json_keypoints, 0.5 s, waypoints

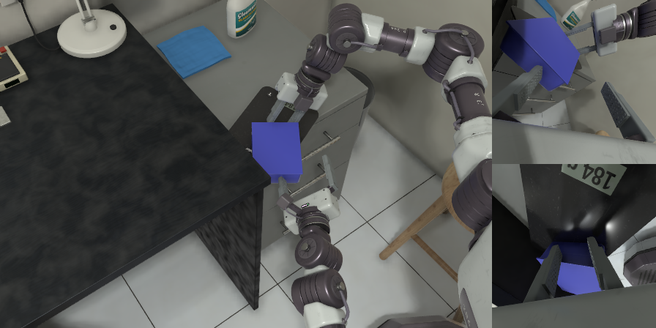R 367 -611 44, 43 9 -90, -90 1 -43, 44. L 329 -450 63, -3 -99 -15, -83 -6 55, 104. Camera 512 229 1038, -4 -59 -81, -100 8 0
{"right": {"points": [316.0, -621.7, 151.9, 396.1, -611.5, 57.6, 338.5, -611.0, 30.3]}, "left": {"points": [333.0, -331.2, 80.9, 277.8, -453.2, 97.5, 380.6, -446.4, 29.0]}}

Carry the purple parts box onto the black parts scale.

{"right": {"points": [315.8, -635.2, 156.6, 395.6, -623.6, 62.2, 337.9, -623.4, 35.1]}, "left": {"points": [333.6, -318.3, 83.3, 276.2, -439.3, 101.0, 379.4, -434.7, 32.3]}}
